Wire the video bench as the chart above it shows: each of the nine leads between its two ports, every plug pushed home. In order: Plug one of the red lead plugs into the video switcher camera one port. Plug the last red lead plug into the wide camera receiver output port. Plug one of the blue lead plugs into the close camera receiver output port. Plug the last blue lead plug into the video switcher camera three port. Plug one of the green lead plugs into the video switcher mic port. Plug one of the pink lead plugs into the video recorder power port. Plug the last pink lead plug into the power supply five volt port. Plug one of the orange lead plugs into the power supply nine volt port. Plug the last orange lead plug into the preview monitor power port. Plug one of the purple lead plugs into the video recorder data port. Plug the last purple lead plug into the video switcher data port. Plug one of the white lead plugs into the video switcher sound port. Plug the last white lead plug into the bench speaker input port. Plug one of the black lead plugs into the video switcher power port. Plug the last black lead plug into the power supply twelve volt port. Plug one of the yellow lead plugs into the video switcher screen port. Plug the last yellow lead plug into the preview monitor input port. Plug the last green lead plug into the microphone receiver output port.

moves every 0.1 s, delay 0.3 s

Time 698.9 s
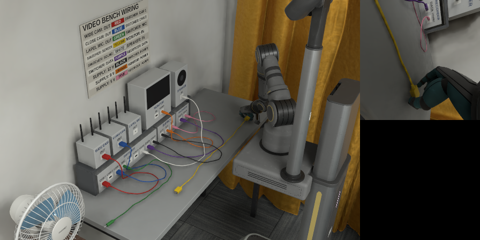C531 R586785730521586547416492553017t513518604i513560605m506537562e590672670

Rt502503500i500497500
Rt502505500i500495500
Ri500495500
Rt502505500i500495500
Rt502505500i500495500
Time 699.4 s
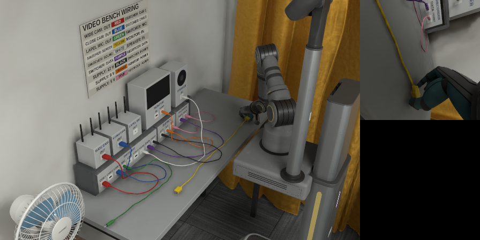C531 R586785730522586547416492553017t511518604i513559605m506537562e590672670

Rt502505500i500495500
Rt502505500i500494500
Rt503504499i501496499
Rt503509498i501492497m500500498
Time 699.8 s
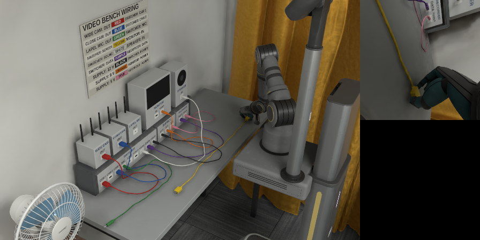C531 R586785730522586547416492553011t510522605i513553606m506537562e590672670

R500502500500500500500t503514496i502488495m500500497
hold
Rt504514496i502489496m500500497
hold
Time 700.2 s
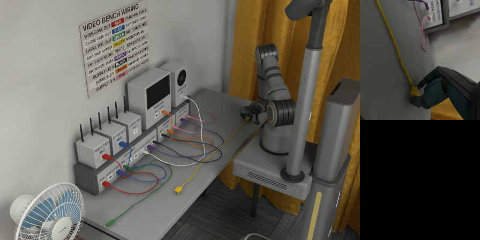C531 R586785730522586547416492553009t510522605i513551606m506537561e590672670

Rm500500497
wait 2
R500499500t505520494i503483493m500500498
R500496500t506525491i504478490m500500498
R500491500m500500498
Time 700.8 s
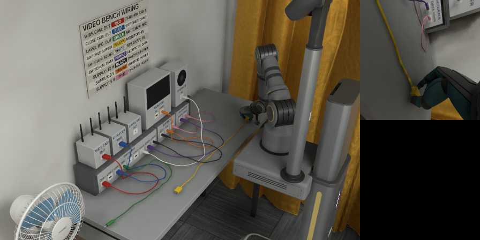C531 R586785730522585547416492553008t510523604i513550605m506537556e590673670

R499485500t504518494i502483493m500501498
R498477500500499500500t502512497i501490497
R495470499500497500500
R490461496500494500500
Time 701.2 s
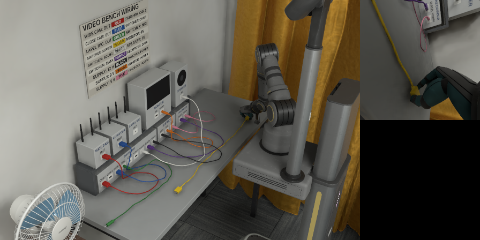C531 R586784730522586547416492553007t512524604i513550605m506537554e590672669

R484455494500491500500i502488496
R477449491500488500500t501513496i502487495
R472447489500485500500t502515495i503485494
R469448486500483500500t502518494i503483493
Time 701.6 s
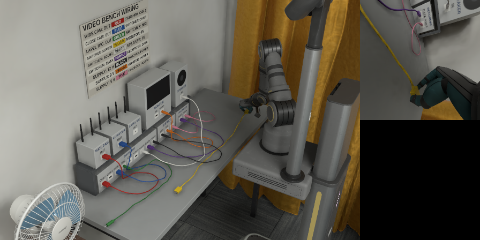C531 R584772729520585548413492549008t512524604i513551606m506538553e592664663

R467452483500482500500t502521493i503481492
R463460478500482500500t503523492i504479491
R459470472500482500500t503525491i504477490
R455481465499483500500
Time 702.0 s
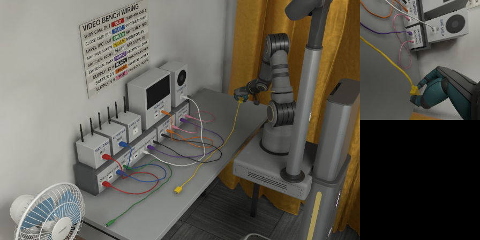C531 R574754725511585551406492533008t512524604i513550605m506538553e595653649

R453489461499483500500
R451494458499483500500i504477489
R451495458499483500500t505522492i503479490
R451495458499483500500t505515495i502485494
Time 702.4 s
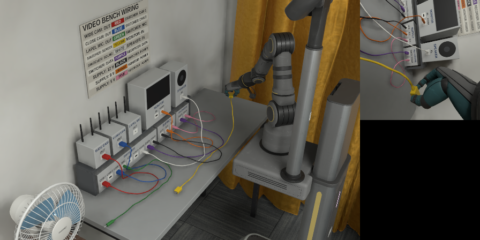C531 R559744714500585552401492513007t510524604i514550606m506538553e596648638

R451496457500483500500t504512497i502489496
R451496457500483500500t503513497i502488496
R452496458499483500500t503512497i502489496
R452495458499483501500t502513497
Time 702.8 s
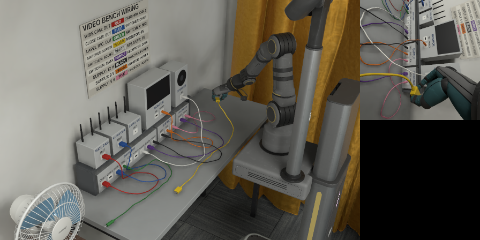C531 R542742699490586551401493492008t511523604i513550605m506538553e595646631

R452496458499483501500
R451496458499483500500
R451495458499483500500
R451495458500483500500
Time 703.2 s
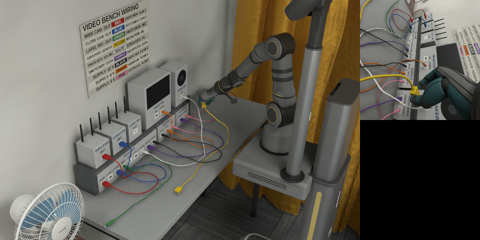C531 R524741684480586547404493472008t512523605i514550605m506538553e593646628

R451495457500483501500t502514496i501488496
R451495458499483501500
R452496458499483500500
R453499459499483500500t503516495i503485494
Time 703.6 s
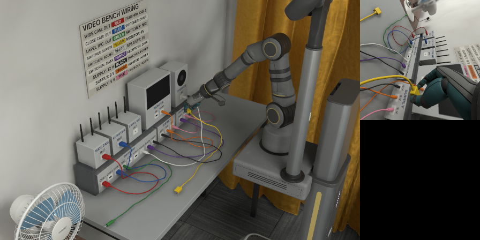C531 R507739669471586542412493453008t511523605i514551605m506538553e589646629

R456505460500484500500t503518494i503483493
R460516463500485501500t502516495i502485494
R466527465500487501500t503518494i503483493
R471538468500489501500t503520493i504481492
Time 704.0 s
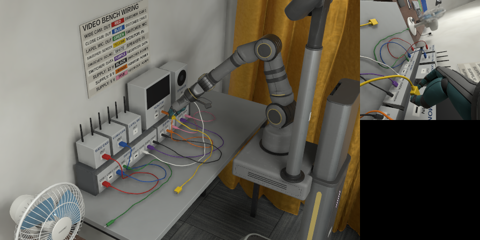C531 R490738654463586535423493436008t511524605i514551605m506538553e582649632

R474546469500490501500t503523492i504479491
R476551471500490501500t504524491i501477489
R477552472500490501500i500476489
R478549477500491501500t507524491i504477489
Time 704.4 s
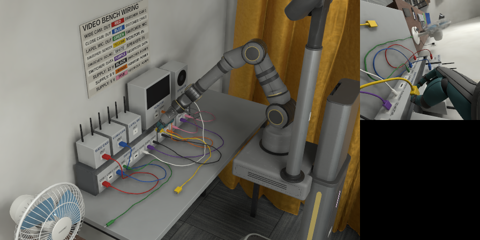C531 R477749641458586528434493425007t510525604i518550606m506538553e571655638

R479544483500493501500e470539511
R479536493500495501500
R480529502
R483520507
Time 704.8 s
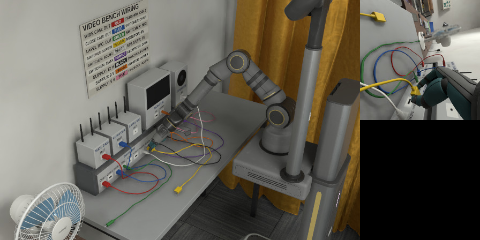C531 R469766631454586523444492418007t510524604i513550605m506538553e558668644

R486513508
R491506507t505522492i504480492
R494502505t504520493i503482493
Rt503512497i502489497
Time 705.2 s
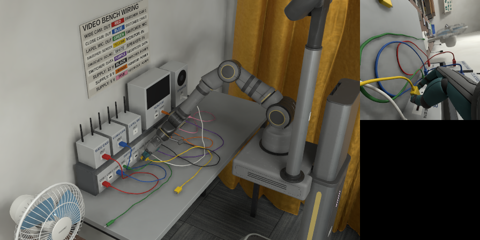C531 R462776631453586522446492416007t511524604i513550605m506538553e550679646

Ri502489496
hold
Rt501512497
hold
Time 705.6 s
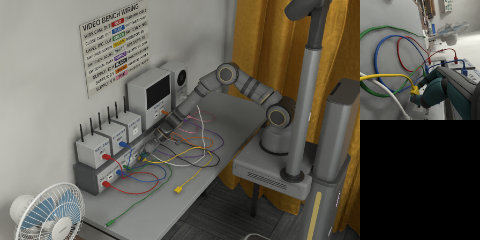C531 R460777632453585522446492416008t512524605i513551606m506538553e549682646

R500500501
R499500501501500501500
R498499502502500502500
R496499503
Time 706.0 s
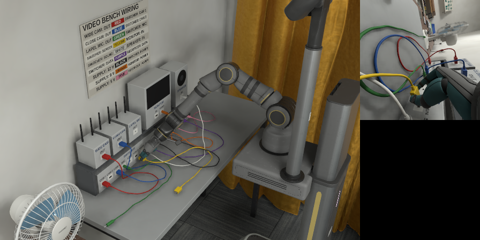C531 R460777633453585522446492416008t512523605i513551605m506538553e549682646

R496499503501500502500
R495499503
R496500503
R496500503
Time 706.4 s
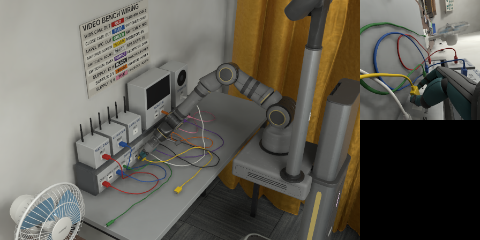C531 R459777633451584523446492416008t512523605i513551605m506538553e548682646

R497499503
hold
Rt500515495i502487495
R499500502t500518494i502485494
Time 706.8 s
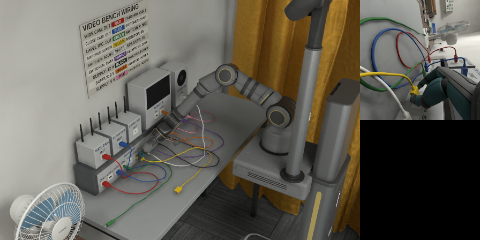C531 R457777634451584523447492416008t512523605i513551605m506538553e548683646

Rt501520493i503482493
Rt501522492i504480492
Rt502527489i505475488
R499499502501499500500t503531486i506471484
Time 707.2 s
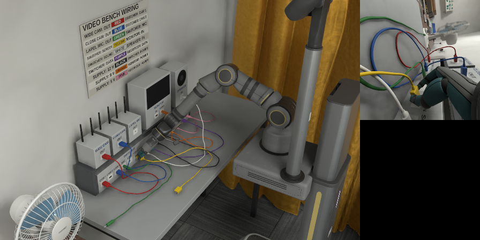C531 R457777634451584523447492416008t512524604i513550605m506538553e548684646

R498499503501498500500
R497499504501496499500i506470484
R497499505502495499500t502531486
R496499506502495499500
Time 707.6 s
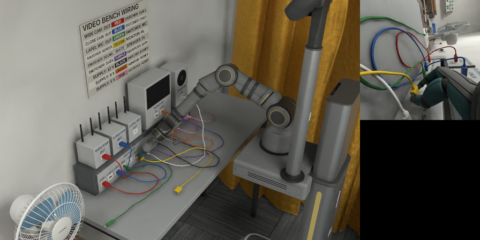C531 R457777634451584523447492415007t512524604i513550605m506538553e548684646

R495499507502495499500
R494499507
R494500507502498499500
R494500506
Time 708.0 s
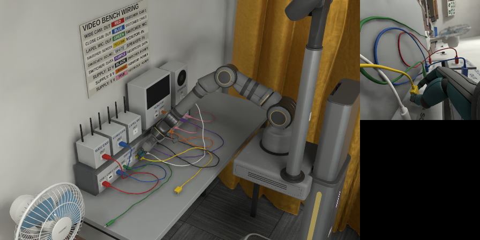C531 R456777635450584522452495412007t513525604i514550605m506538553e547684644

R495500505
hold
hold
hold
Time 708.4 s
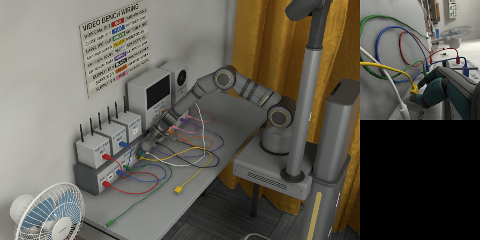C531 R456777636451584522454496411007t513525604i514550605m506538553e546684642

hold
Rt499524491i504476489
R498500504t499508498i501491497
R500500503t500499500i500501500
R501500502t500499500i500501500
R502500501i500499500
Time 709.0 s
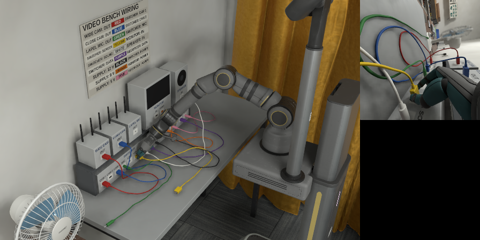C531 R455777636451584522454497411007t514525604i514551605m506538553e545684642

R504498500t500499500i500499500
R505497499t500496500i500502500
R506492498t499494500i500507499m500499504
R508487496t499496500i500507498m500500505
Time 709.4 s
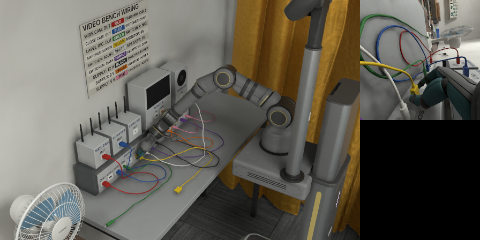C531 R456777636451584522454497411010t514523604i513554606m506538553e546684642

R511481494499500500500m499500505
R514476494i500501500m499500505
R518471499497502499500m500499504
R523467505495505498500m500499503
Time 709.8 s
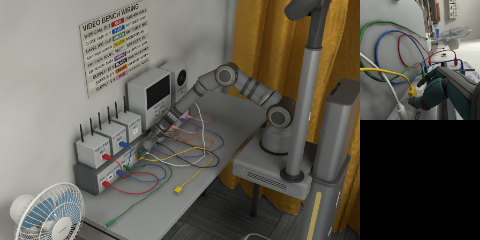C531 R458774635451584522454497411018t513518604i513560605m506537557e547681643

R528464515491509497500m500500502
R531462523488511496500e532469502
R534461530485513496500
R536462533484515495500
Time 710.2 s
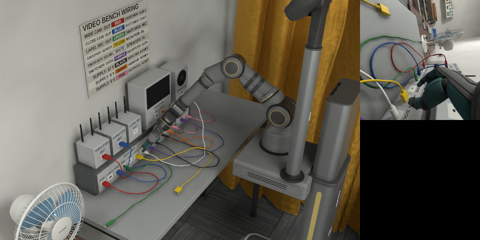C531 R464764635452585521451494413018t513518604i513561605m505536561e553672642

R537467533484516495500
R537474531484516494500
R536483529483515495500
R536490527483515495500
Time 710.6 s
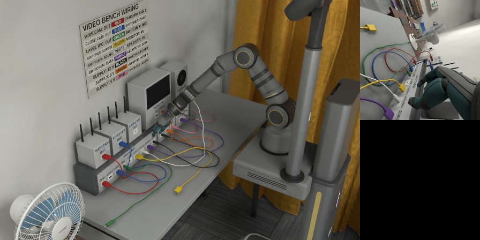C531 R477751644459590513437482425018t513518604i513561605m505537562e565661642

R536496526484515495500
R537499524484515495500
R537500524484516495500
R537500524484516495500
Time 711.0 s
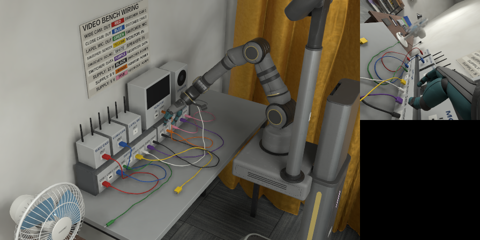C531 R490745654466594502423473442018t513518604i513561605m505537562e573655641

R537500524484515495500
R537501524484515495500
R538502522484515495500
R539503520484516495500
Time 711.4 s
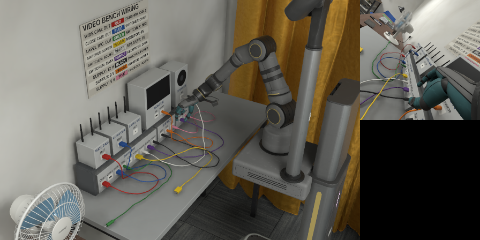C531 R503745662471595489412469464018t513518604i513561605m505537562e579653642

R541504516484515495500
R543506513484515495500
R545507510484515495500
R546508508484515495500
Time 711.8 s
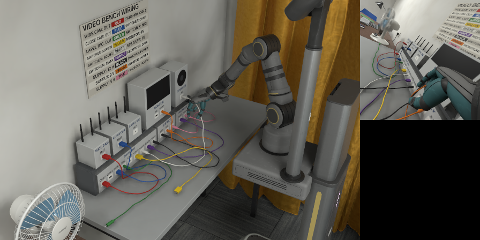C531 R517745669473593476406469488018t513518604i513561605m505537562e583653643

R547508507484515495500
R547508508484515495500
R547509508484515494500
R547509508484515494500
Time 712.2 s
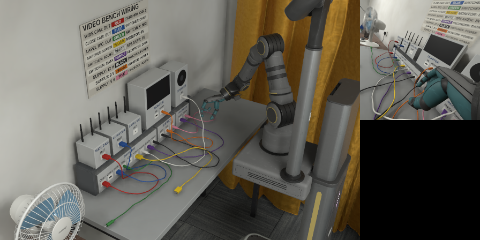C531 R533748672472589463404475511018t513518604i513561605m505537562e587652644

R547509507484515495500
R546509507484515495500
R543508507486514495500
R537507506487512496500
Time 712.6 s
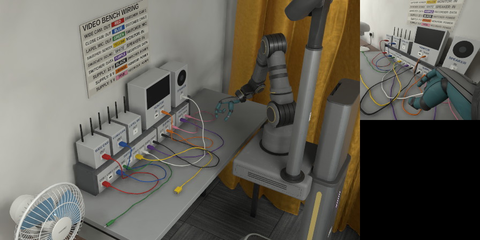C531 R549751674470582452407485533018t513518604i513561605m505537562e591652647

R528505504490509497500
R519504503493506498500
R510502502
R504501501499501499500
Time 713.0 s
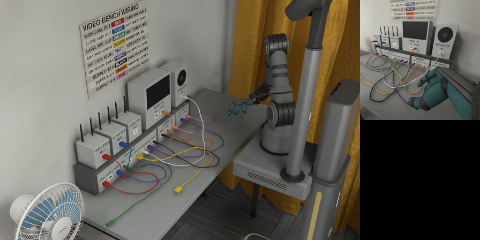C531 R564753676464575444413496550018t513518604i513561605m505537562e594654651

hold
hold
hold
B500503500
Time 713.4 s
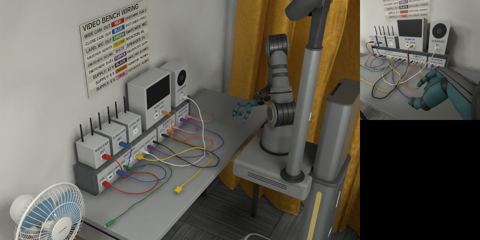C531 R568754676463573442415500553018t513518604i513561605m505537562e595655652

B500511500
B500523500
B500535500
R498499498 B500545500
B500553501
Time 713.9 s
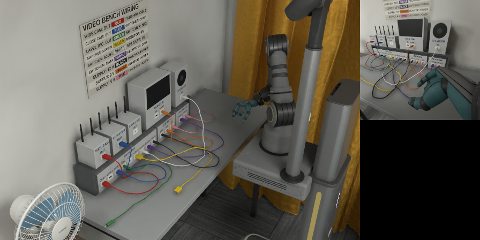C531 R567754675464573442415500553018t513518604i513561605m505537562e594655651

B500560501
B500565500
B500567500
B500565500
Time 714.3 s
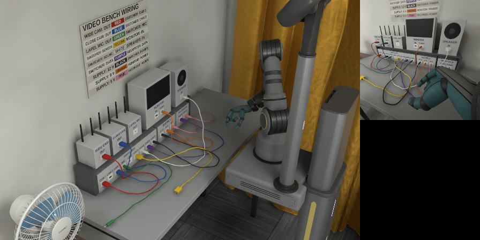C531 R557754660464573442415500553018t513518604i513561605m505537562e585655635

B500562500
B500557501
B500550501
B500540500
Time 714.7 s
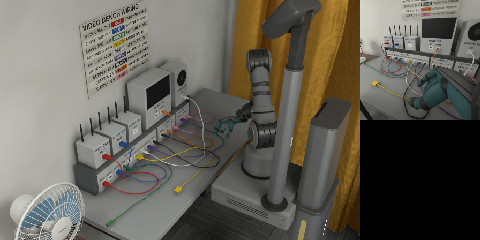C531 R542754636464573442415500553018t513518604i513561605m505537562e570655612

B500529500
B500517500
hold
hold
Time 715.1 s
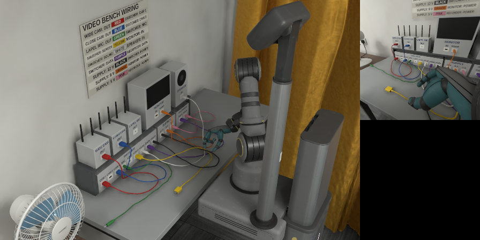C531 R530754617464573442415500553018t513518604i513561605m505537562e558655594

hold
hold
hold
hold
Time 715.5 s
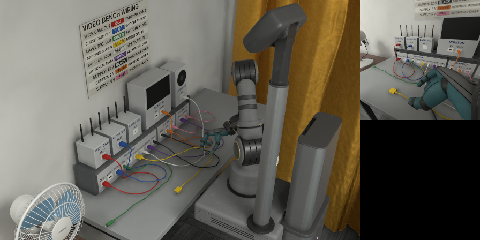C531 R528754614464573442415500553018t513518604i513561605m505537562e556655590

R496502498
R491506495
R482510490
R473513486
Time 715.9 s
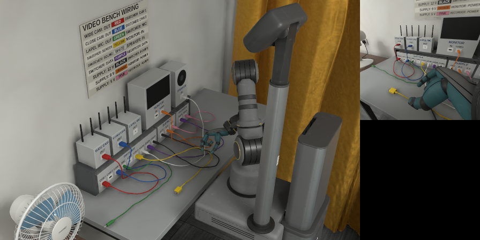C531 R528754614464573442415500553018t513518604i513561605m505537562e556655590

R465517481
R461521478
R462525478
R466528481
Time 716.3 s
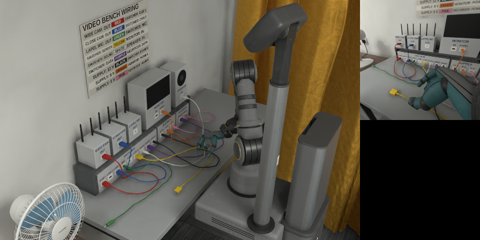C531 R523757611464573442415500553018t513518604i513561605m505537562e554656591

R474529485
R481527490500501500500
R489521495
R495514498
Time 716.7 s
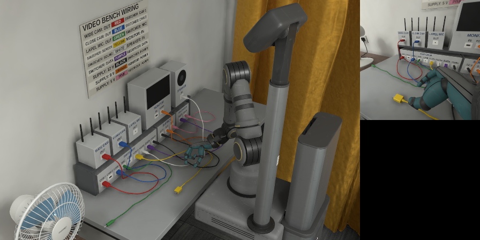C531 R510765604464573442415500553018t513518604i513561605m505537562e549659594

hold
hold
hold
hold
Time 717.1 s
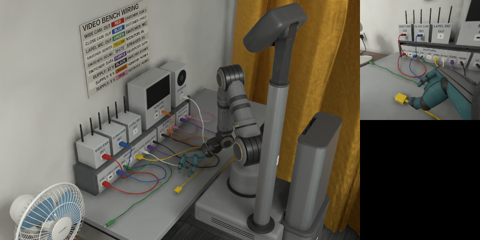C531 R504773601464573442415500553018t513518604i513561605m505537562e545665599

R499502498
R497505495
R494510491
R491513487
R490516484
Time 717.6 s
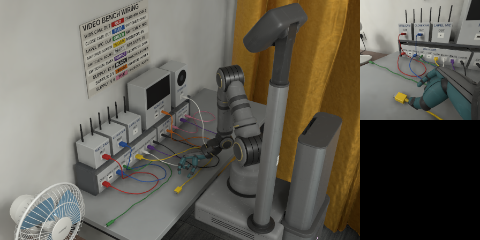C531 R504774600463573442416500554018t513518604i513561605m505537562e545665600

R490517483
R492516486
R494514490
R496512494
